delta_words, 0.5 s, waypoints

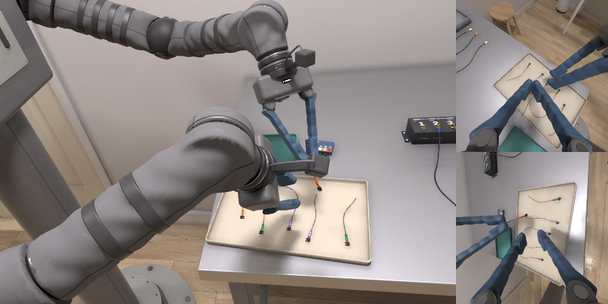R 36 444 433, 34 81 47, 0 50 -86, 26. L 82 418 491, 21 78 -59, -95 1 -32, 0. Camera 548, -10 61 78, 99 15 0

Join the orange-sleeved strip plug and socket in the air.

R left 31 up 26 away 16 tipaway 10 cw 25 tipleft 24 L left 50 up 21 away 15 tipaway 4 cw 3 tipleft 1 open 1
